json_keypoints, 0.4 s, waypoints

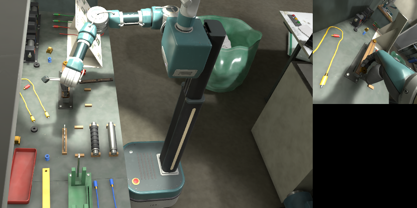R 548 -4 95, -1 -1 -100, 3 -100 1, 17, tips 16 30 124, 24 61 125, 7 64 125, -10 43 56, -22 42 51. Base. Camera 573 1259 1389, -25 -65 -72, -97 18 18
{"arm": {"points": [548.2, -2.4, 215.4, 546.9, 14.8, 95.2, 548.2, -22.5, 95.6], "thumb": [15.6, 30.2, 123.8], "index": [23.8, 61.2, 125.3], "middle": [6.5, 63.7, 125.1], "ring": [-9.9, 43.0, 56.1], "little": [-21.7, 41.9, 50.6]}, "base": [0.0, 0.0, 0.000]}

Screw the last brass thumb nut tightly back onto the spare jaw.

{"arm": {"points": [547.7, -3.0, 214.1, 555.7, 2.8, 94.0, 537.7, -11.1, 94.3], "thumb": [17.5, 48.8, 118.0], "index": [22.7, 53.0, 122.6], "middle": [5.8, 54.7, 121.4], "ring": [-10.0, 42.9, 55.9], "little": [-21.2, 41.4, 51.4]}, "base": [0.0, 0.1, 0.000]}
